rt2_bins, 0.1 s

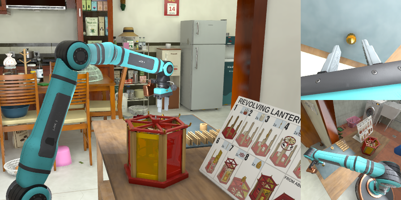R 760 321 71, 0 0 -100, -86 -52 0, 48. Camera 124 -1265 491, 33 92 -21, 94 -33 1

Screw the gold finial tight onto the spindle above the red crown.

0 128 128 117 128 128 128 143
